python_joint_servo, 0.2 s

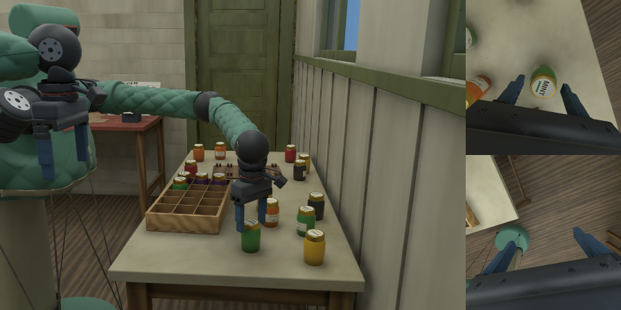R joints 44 106 -29 120 -72 97 -158, 484 -625 314, 0 0 -100, 0 -100 0, 110. L joints 89 -7 -93 64 -91 86 32, 810 -325 77, 0 0 -100, -63 -78 0, 70. Torso joints 606. Base. Camera 893 -1303 526, -13 96 -26, 99 14 0
right.servo_j([0.768, 1.847, -0.510, 2.097, -1.265, 1.701, -2.762])
right.gripper.move(0.110)
left.servo_j([1.545, -0.119, -1.622, 1.119, -1.581, 1.505, 0.555])
left.gripper.move(0.070)
torso.move(0.606)
base.move(0.000, 0.000, 0.000)

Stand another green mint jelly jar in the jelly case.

left.servo_j([1.546, -0.119, -1.622, 1.116, -1.580, 1.506, 0.563])
left.gripper.move(0.030)
